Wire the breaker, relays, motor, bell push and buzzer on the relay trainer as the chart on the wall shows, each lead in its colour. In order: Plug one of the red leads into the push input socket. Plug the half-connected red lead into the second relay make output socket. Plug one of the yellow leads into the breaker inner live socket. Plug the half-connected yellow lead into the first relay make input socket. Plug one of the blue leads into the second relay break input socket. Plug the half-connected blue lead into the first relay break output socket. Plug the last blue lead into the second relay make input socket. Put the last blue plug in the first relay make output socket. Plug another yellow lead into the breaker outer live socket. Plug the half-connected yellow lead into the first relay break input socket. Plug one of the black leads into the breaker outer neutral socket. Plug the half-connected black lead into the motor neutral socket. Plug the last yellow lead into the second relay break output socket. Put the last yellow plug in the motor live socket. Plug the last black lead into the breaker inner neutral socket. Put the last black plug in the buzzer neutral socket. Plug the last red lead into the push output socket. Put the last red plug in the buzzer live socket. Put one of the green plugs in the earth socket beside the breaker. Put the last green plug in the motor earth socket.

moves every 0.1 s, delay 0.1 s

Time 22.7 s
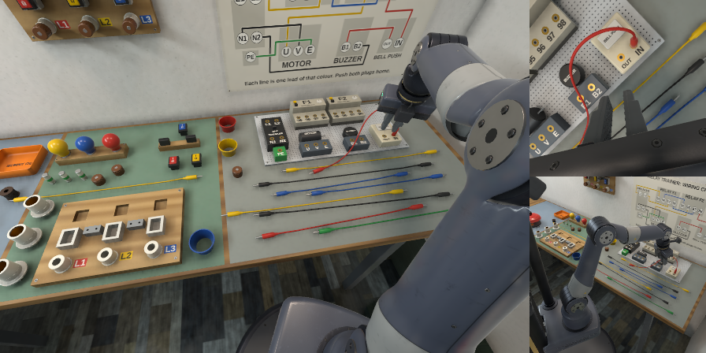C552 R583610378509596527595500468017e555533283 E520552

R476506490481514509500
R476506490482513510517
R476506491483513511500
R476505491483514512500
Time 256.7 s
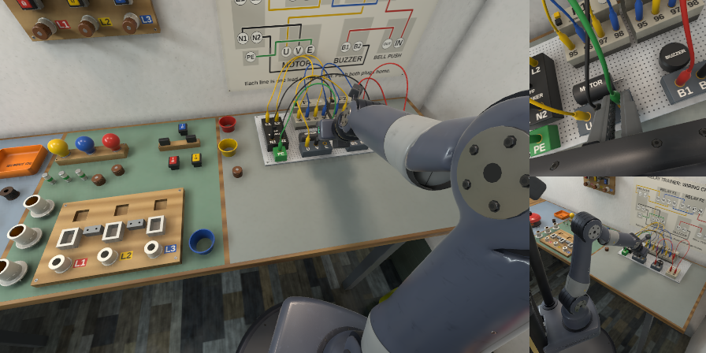C552 R544621382495577564600500507010e545529274 E520552

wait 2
R500501499501500500500
R500502498
R500503498
R500504499
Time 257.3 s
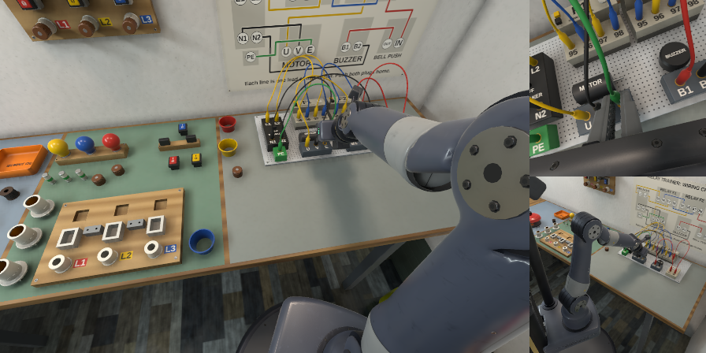C552 R544621382495576565600500507010e545529274 E520552

R500504500
R501503499
R501502499
hold
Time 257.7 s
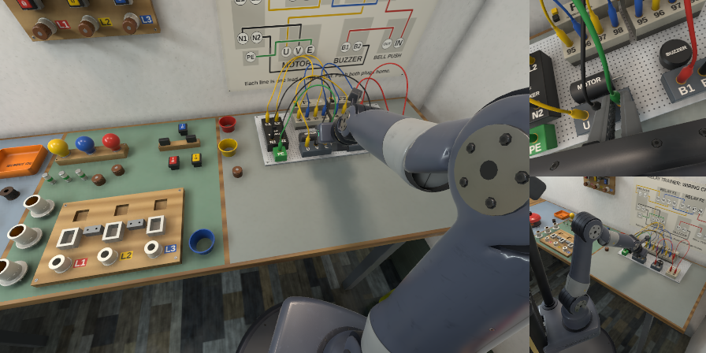C552 R544623382495576565600500507010e545529275 E520552

R500501500
hold
R500502500
R500506500
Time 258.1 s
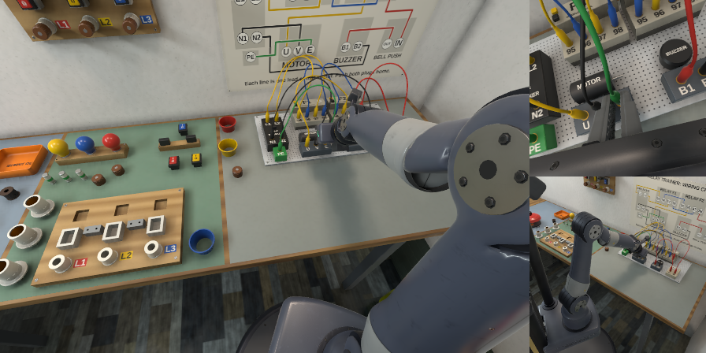C552 R544623382495576565600500507010e545529275 E520552

R500511500
R500515500
R500517500
R500519500
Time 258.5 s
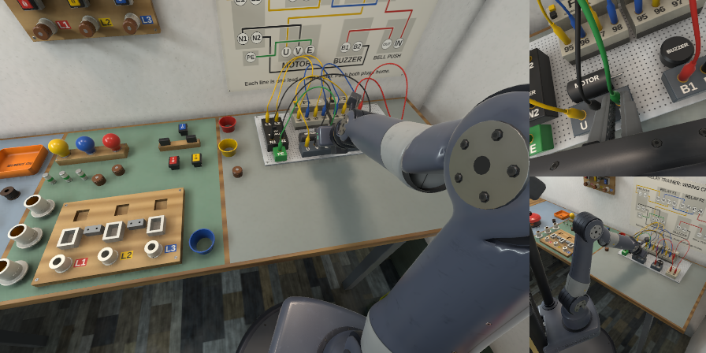C552 R544625382495575566600500507010e545530276 E520552

hold
R501512499
R501509499
R501503499
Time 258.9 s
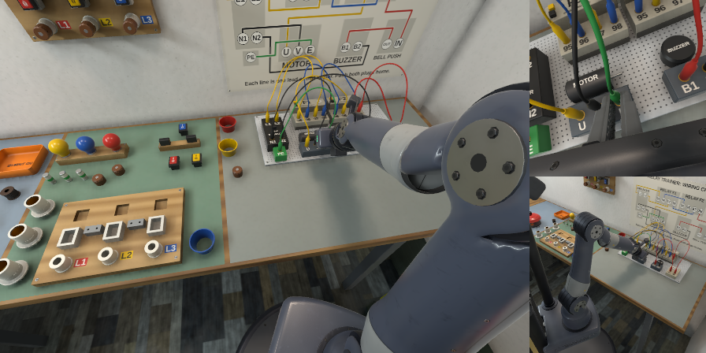C552 R544626382495574567600500507010e546530277 E520552

R500498499
R501497499
hold
hold
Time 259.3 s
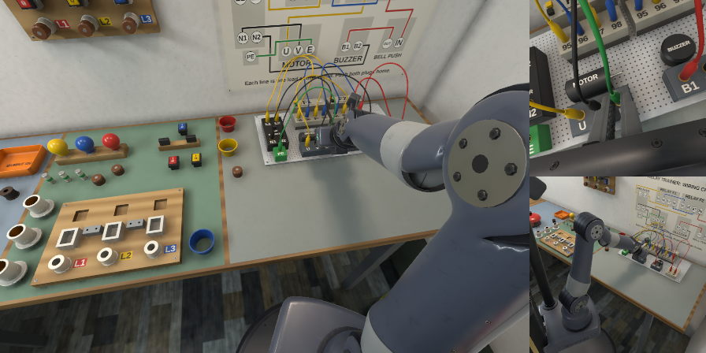C552 R544626382495576565600500508010e546530276 E520552

R501497499500500500510
R500497499500500500507
hold
hold
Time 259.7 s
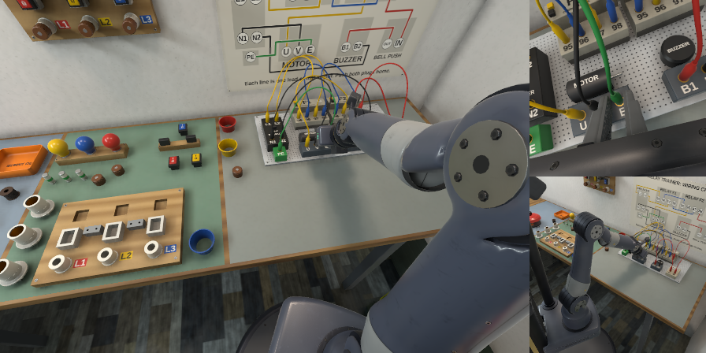C552 R544625382495576565600500508017e546530276 E520552

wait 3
R501500499
R501499498
R501494495
R501488492
R502482489
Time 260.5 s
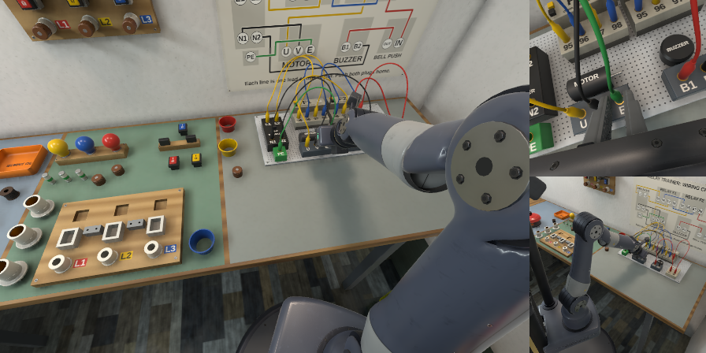C552 R544624381495576565600500508017e546530275 E520552

R502476484
R505472478501499500500
R508469472502499500500
R510470466503498500500
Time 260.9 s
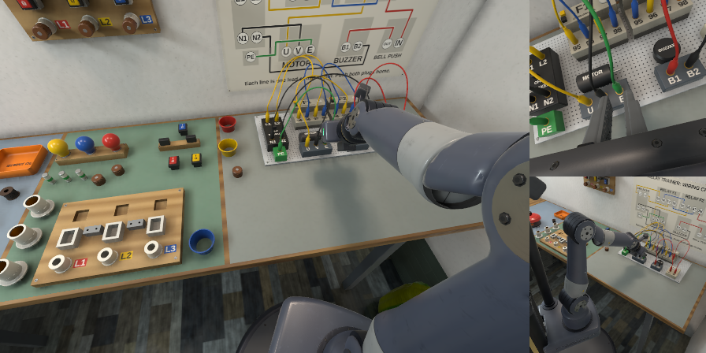C552 R545614374495576565600500508017e546527263 E520552

R513470460504497500540
R515472456504496500540
R516474455504496500540
R515479459503497501500
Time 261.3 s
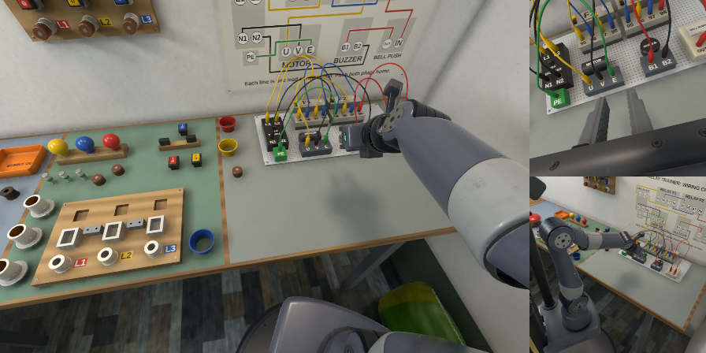C552 R549603360492572569599500511025e544526240 E520552

R512483466503497501500
R509487476
R506492485501499500500
R503496493
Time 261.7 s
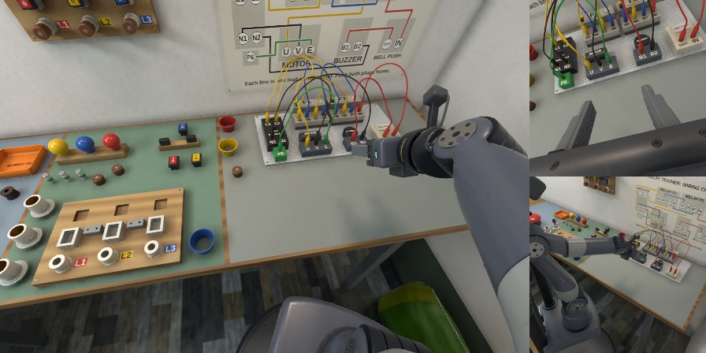C552 R555593343488568572599500516060e537529224 E520552

hold
R501500500
hold
hold
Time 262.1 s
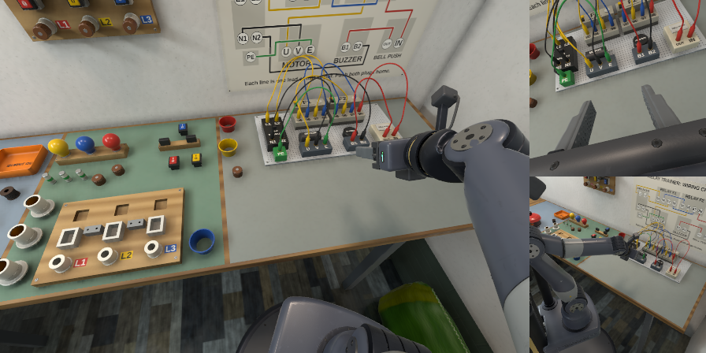C552 R556593341488568572599500517060e536530222 E520552

hold
hold
hold
hold
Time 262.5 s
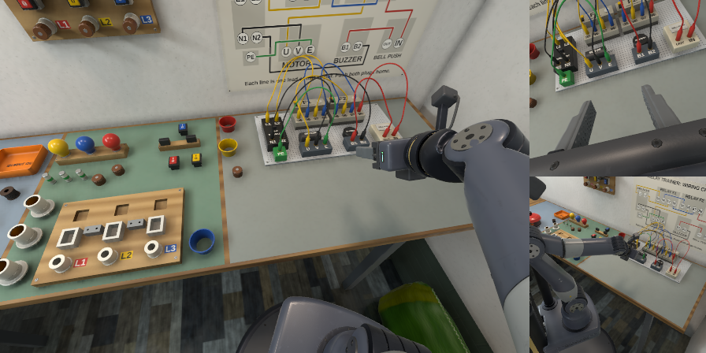C552 R556593341488568572599500517060e536530222 E520552

hold
hold
hold
hold
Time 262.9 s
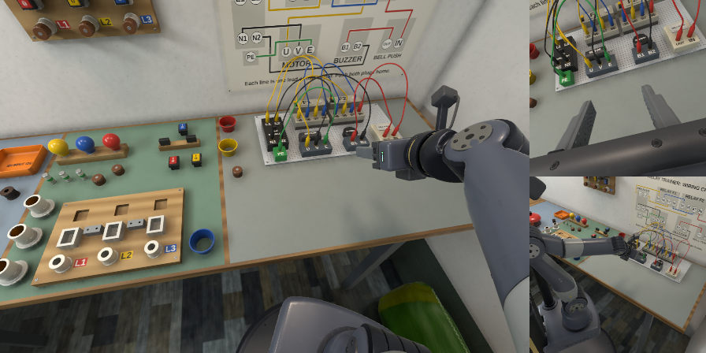C552 R556593341488568572599500517060e536530222 E520552

done
